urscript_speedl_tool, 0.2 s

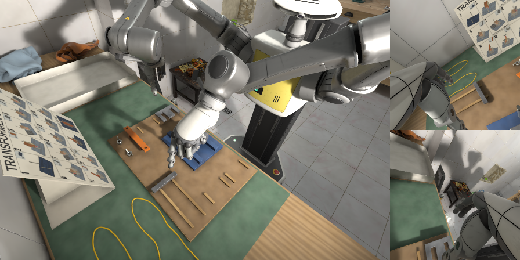R -144 432 634, 0 100 0, 1 0 100, 85, tips 10 1 134, 26 102 135, 7 102 135, -11 44 72. L -10 425 311, -1 100 0, 68 0 73, 71, tips 9 8 134, 16 -111 134, 7 -47 80, -11 -43 71. Base. Camera 602, 2 74 68, 100 -3 0

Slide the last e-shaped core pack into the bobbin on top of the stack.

speedl(in_tool([-0.010, 0.003, 0.027, 0.00, -0.01, -0.70]), a=5) # right
rq_move(46) # right
set_thumb([0.000, 0.000, 0.000]) # right
set_index([0.000, 0.000, 0.000]) # right
set_middle([0.000, 0.000, 0.000]) # right
set_ring([0.000, 0.000, 0.000]) # right
speedl(in_tool([-0.048, -0.043, -0.014, -0.01, 0.00, 0.00]), a=5) # left
rq_move(79) # left
set_thumb([0.000, 0.000, 0.000]) # left
set_index([0.000, 0.000, 0.000]) # left
set_middle([0.000, 0.000, 0.000]) # left
set_ring([0.000, 0.000, 0.000]) # left
set_base([0.000, 0.000, 0.00])
